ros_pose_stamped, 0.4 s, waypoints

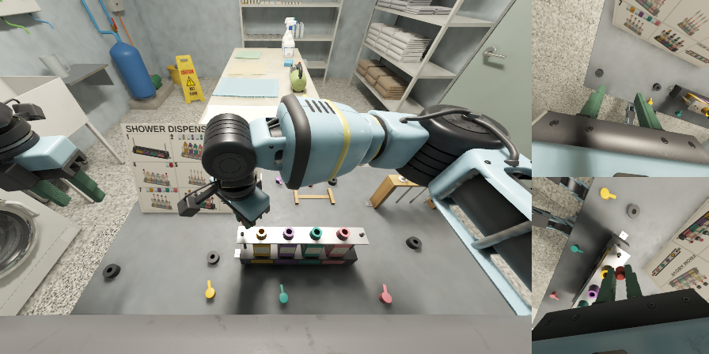R 378 48 971, 1 -1 -100, 68 74 0, 16. L 381 358 1055, 1 -1 -100, 15 -99 1, 52. Base. Head 0 48. Camera 182 1 1333, 67 0 -74, 0 -100 0
right_pose: {position: {x: 0.3780, y: 0.0481, z: 0.9713}, orientation: {x: 0.362, y: 0.932, z: -0.003, w: 0.008}}
right_gripper: {position: 0.0165}
left_pose: {position: {x: 0.3812, y: 0.3577, z: 1.0549}, orientation: {x: 0.997, y: 0.076, z: 0.004, w: 0.004}}
left_gripper: {position: 0.0522}
base: {forward: 0.0000, left: 0.0000, turn_left: 0.000}
head: {pan: -0.001, tilt: 0.838}

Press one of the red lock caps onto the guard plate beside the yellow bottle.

right_pose: {position: {x: 0.3681, y: 0.0595, z: 0.9529}, orientation: {x: 0.349, y: 0.937, z: -0.002, w: 0.007}}
right_gripper: {position: 0.0004}
left_pose: {position: {x: 0.3813, y: 0.3573, z: 1.0550}, orientation: {x: 0.997, y: 0.076, z: 0.004, w: 0.004}}
